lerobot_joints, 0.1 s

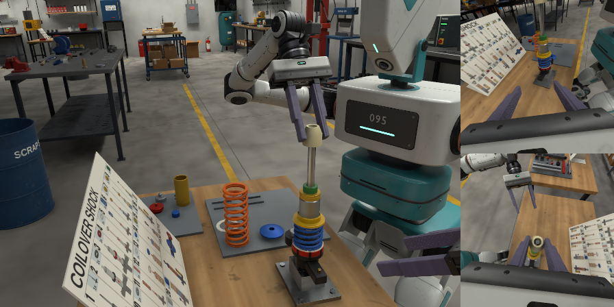R joints 103 24 -56 99 -80 91 16, 427 28 1107, 24 54 -81, 91 -41 0, 38. L joints 56 72 -42 95 -49 81 -63, 450 256 947, 8 -82 -57, -99 -10 0, 88. Torso joints 236. Base. Camera 984 512 1357, -54 -76 -37, -81 59 -4
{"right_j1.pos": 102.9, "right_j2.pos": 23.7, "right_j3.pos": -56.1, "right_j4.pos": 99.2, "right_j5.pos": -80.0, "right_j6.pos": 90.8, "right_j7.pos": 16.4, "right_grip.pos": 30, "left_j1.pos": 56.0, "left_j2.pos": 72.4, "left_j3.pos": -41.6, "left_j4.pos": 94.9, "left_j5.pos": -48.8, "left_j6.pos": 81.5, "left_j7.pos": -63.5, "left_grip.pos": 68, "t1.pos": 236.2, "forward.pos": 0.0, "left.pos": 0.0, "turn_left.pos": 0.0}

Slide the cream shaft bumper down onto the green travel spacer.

{"right_j1.pos": 98.0, "right_j2.pos": 26.0, "right_j3.pos": -57.9, "right_j4.pos": 105.2, "right_j5.pos": -83.1, "right_j6.pos": 87.4, "right_j7.pos": 17.5, "right_grip.pos": 23, "left_j1.pos": 56.0, "left_j2.pos": 72.4, "left_j3.pos": -41.6, "left_j4.pos": 94.9, "left_j5.pos": -48.8, "left_j6.pos": 81.5, "left_j7.pos": -63.5, "left_grip.pos": 68, "t1.pos": 236.2, "forward.pos": -0.3, "left.pos": -0.1, "turn_left.pos": 0.0}
